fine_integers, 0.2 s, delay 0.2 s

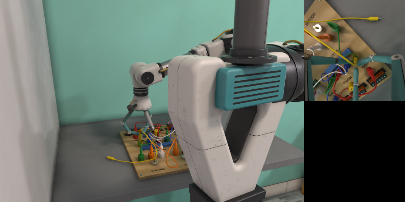R 538 -32 35, 0 1 -100, 99 13 0, 21, tips 0 -19 168, 11 7 162, -13 13 167. Base. Camera -316 320 516, 86 -40 -31, -43 -90 -1
53798,-3205,3521,-20716,-23549,-35,2126,0,-1915,16790,1148,734,16208,-1301,1288,16712,0,0,0

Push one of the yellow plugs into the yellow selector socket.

53702,-3006,3916,-20726,-23607,30,3033,0,-1893,16804,2364,1405,17309,-1611,908,16784,-8,23,2
